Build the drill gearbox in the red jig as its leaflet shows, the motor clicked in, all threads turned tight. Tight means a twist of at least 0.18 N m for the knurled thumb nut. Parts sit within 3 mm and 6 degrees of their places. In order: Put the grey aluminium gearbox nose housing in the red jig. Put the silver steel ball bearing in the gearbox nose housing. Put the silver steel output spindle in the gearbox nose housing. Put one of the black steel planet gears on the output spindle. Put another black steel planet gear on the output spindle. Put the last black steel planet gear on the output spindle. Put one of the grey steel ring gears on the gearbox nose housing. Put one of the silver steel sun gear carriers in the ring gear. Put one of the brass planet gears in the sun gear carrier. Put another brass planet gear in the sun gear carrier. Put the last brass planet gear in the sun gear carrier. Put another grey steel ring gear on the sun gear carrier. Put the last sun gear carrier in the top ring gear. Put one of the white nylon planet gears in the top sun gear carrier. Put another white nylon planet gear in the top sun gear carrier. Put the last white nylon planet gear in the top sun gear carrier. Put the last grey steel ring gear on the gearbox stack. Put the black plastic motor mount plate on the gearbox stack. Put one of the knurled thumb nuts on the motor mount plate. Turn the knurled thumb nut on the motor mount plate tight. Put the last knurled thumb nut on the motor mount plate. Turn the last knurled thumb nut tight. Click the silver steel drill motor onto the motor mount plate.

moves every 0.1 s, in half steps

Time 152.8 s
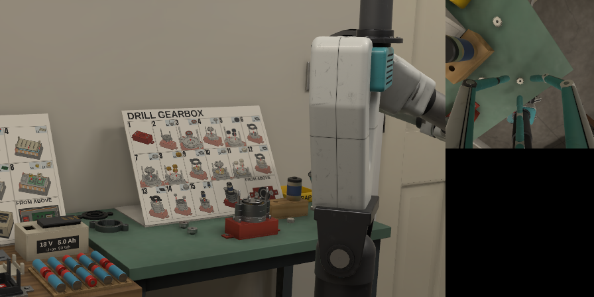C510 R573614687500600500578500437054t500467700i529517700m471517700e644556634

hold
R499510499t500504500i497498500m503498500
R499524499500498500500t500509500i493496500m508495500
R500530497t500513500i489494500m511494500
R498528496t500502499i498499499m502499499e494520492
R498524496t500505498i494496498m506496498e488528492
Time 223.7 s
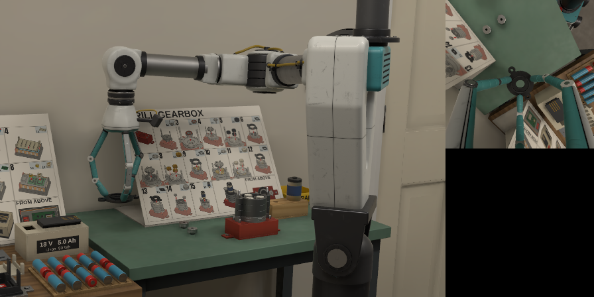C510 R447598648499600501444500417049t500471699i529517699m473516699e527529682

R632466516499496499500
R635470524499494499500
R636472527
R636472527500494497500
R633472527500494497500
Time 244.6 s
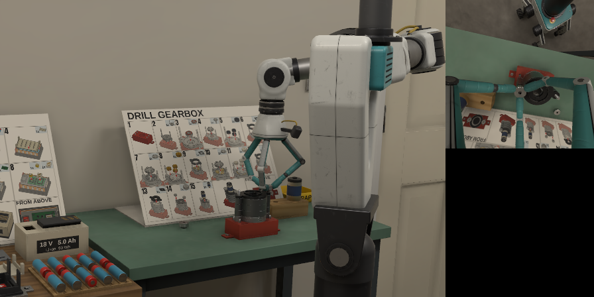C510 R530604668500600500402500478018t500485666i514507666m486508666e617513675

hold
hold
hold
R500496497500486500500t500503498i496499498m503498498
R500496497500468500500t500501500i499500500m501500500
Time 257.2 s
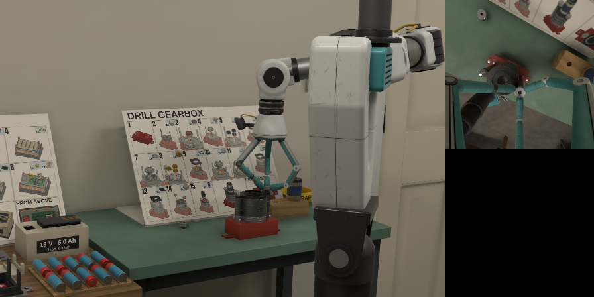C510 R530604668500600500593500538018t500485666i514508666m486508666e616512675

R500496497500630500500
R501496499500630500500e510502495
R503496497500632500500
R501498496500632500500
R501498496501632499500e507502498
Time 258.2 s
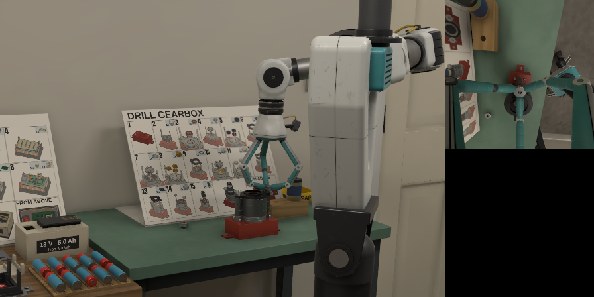C510 R530604669500600500501500400018t500485666i514508667m487508666e616512675

R501498496500630500500e506502497
R501496496500630500500
R500496497500630500500
R500496497501632499500e507504498
R500496497500624500500
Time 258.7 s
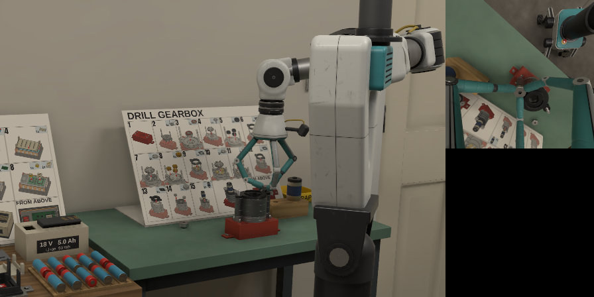C510 R530604668500600500418500443018t500485666i514508667m487508667e617513675

R500496497500588500500
R500496497500546500500t500504498i492497496m506497497
Rt500503499i493498497m505498498
hold
Ri493498496
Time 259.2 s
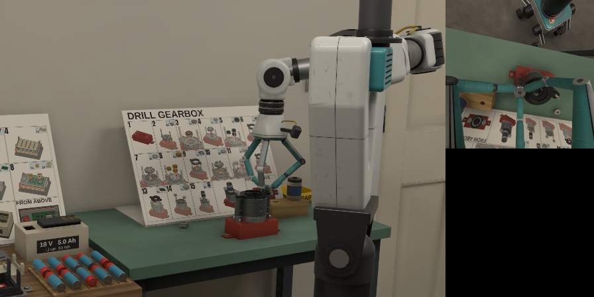C510 R530604668500600500402500478019t500484667i514508667m487508667e617513675

hold
R500498497500494500500t500502499i497499498m503499499
R500498497500480500500t500500499i500500501m501500500
R500498497500452500500t500499500i501500500m499500500
R500498497500414500500t500498500i501501500m499501500e501498499
R500498497501384499500t500498500i502501499m498502499
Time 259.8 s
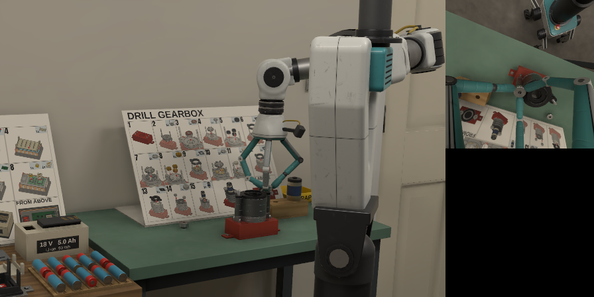C510 R530604668500600499411500455022t500483667i515509667m485509667e617513675

R500498497501370501500t500498500i502501500m498502500e503500497
R500498497501364501500
R501498499500364500500i501501500e506502497
R503498497500364500500m499500500
R500498497500364500500t500499501
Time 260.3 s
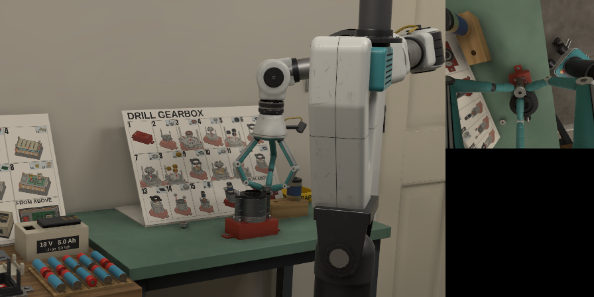C510 R530604668500600500489500401026t500481667i517510667m483510667e616513675

R500498497500362500500e501500499
R500498497501362501500
R500498497501362501500
R500498497500362500500e504498498
R500496497500364500500
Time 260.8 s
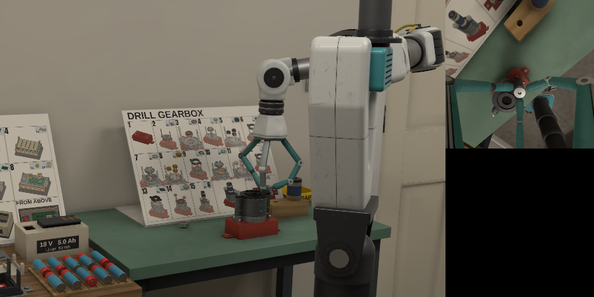C510 R530604668500600500579500439027t500480667i517510667m483510667e616512675

R500498497500364500500
R501498499500364500500e508498497
R503498497500362500500
R500498497500362500500
R500498497500362500500e504498498
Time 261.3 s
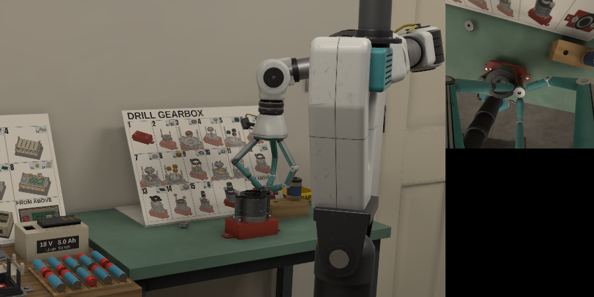C510 R530604668500600500594500535027t500480667i517510667m483510667e616512675

R500498497501362501500
R500496497501364501500
R500496497500364500500e501500499
R500496497500364500500
R500498497500362500500
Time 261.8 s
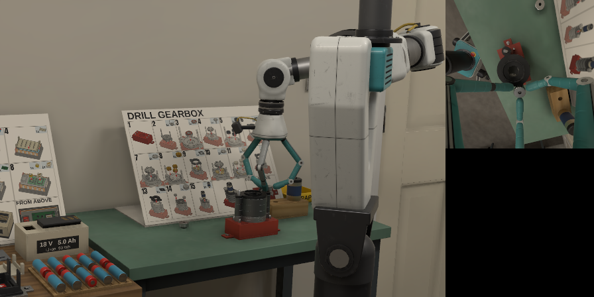C510 R530604668500600500519500598027t500480667i517510667m483510667e616511675

R501498499500362500500e503500497
R500498497500362500500
R500498497500362500500
R500498497500364500500e501498499
R500498497500364500500
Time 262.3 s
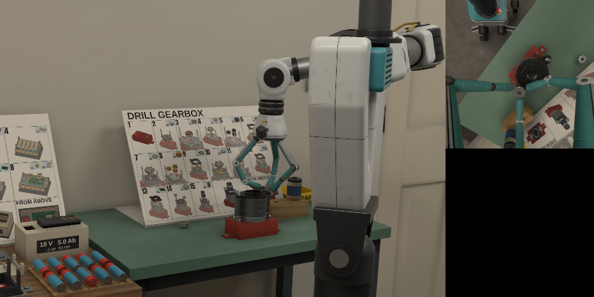C510 R530604668500600500426500568027t500480667i517510667m483510667e616511675

R501498499500388500500
R500498497500430500500
hold
hold
hold
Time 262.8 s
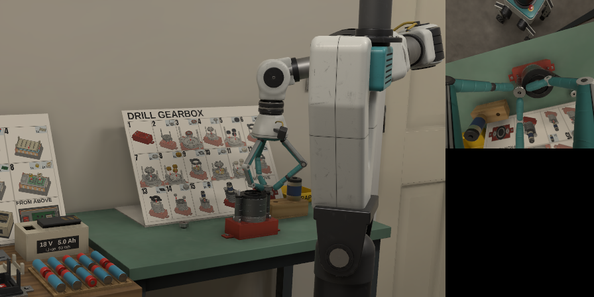C510 R530604668500600500403500523027t500480667i517510667m483510667e616510675

hold
R501498499500546500500t500503500i498499500m502499500e503506497
R501498499500592500500t500505500i496497500m504497500
R501498499500626500500t500501500i500499500m500499500
R500496497500636500500t500502499i497498499m503498499e503502497
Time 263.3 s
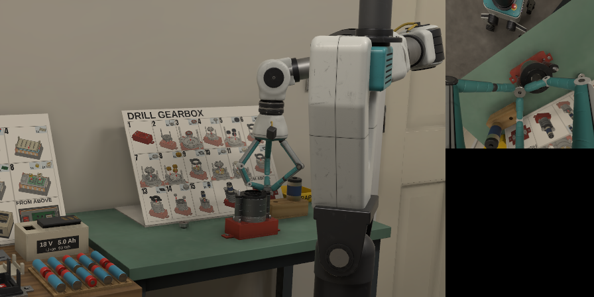C510 R530604668500600500420500561022t500483668i515508667m485508667e616511675

R500496497500640500500t500505497i494497497m506497497
R500498497500640500500t500508495i490495495m509495495
R500498497500640500500e506504497
R500496497500640500500t500508496i491495496m508494496
R500496497500640500500
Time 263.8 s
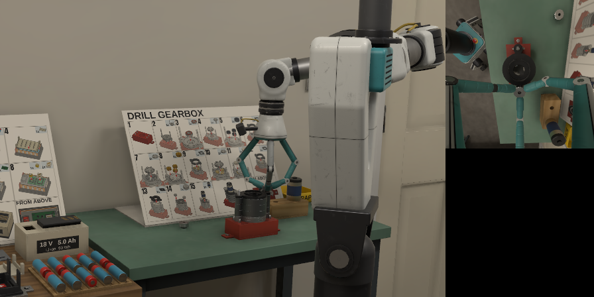C510 R530604668500600500512500599018t500485666i514508666m487508666e616511675

R500496497500640500500t500507497e506502497
R500496497500640500500
R500498497500640500500
R500498497500640500500e501500499
R500498497500640500500
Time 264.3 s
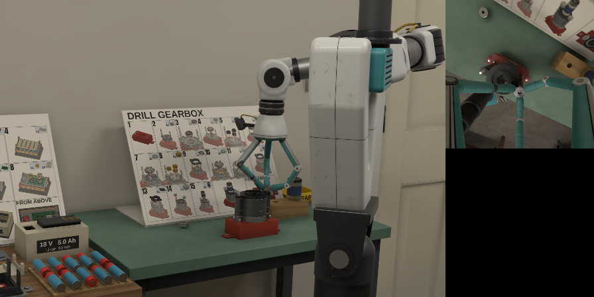C510 R530604668500600500592500540018t500485666i514508667m487508667e616511675

R500496497500640500500t500506497i492496496m507494496e501504499
R500498497500640500500i493496496
R500498497500640500500e503508497
R500496497500642500500
R499496499500642500500
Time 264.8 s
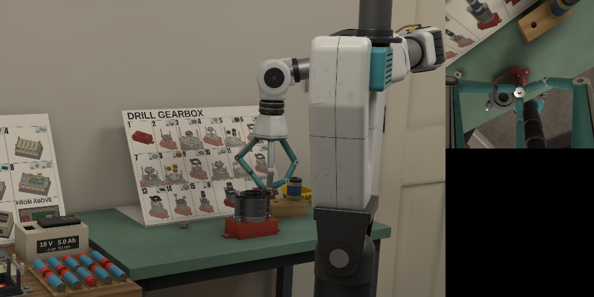C510 R530604668500600500581500441018t500485666i514508667m487508667e617512675

R499496499500640500500
R500496497500640500500e501500499
R500496497500640500500
R500496497500640500500e504506498
R500496497500640500500
